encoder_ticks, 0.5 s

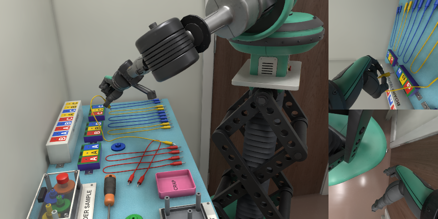R joints -3 21 -68 34 20 -20 51, -21 -270 450, -68 -6 -73, 73 -6 -68, 96, tips 15 -12 123, 21 106 124, 4 106 125, -13 107 122, -28 104 102. L joints 55 72 -84 116 11 -25 13, 496 232 926, 61 25 -75, -45 89 -7, 1, tips 18 -34 106, 19 -55 108, 6 -45 64, -10 -43 57, -22 -41 52. Torso joints 350. Base. Camera -103 953 1319, 40 -81 -42, -90 -43 -3
2012,2288,1272,2432,2278,1823,2623,96,15,-12,123,21,106,124,4,106,125,-13,107,122,-28,104,102,2671,2863,1092,3367,2177,1761,2200,1,18,-34,106,19,-55,108,6,-45,64,-10,-43,57,-22,-41,52,350,0,0,2048

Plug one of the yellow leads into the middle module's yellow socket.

2011,2288,1272,2432,2278,1824,2624,96,15,-12,123,21,106,124,4,106,125,-13,107,122,-28,104,102,2397,2714,1324,3158,1574,1813,2454,0,18,-40,103,20,-47,104,6,-45,63,-11,-43,56,-21,-42,51,350,0,0,2048
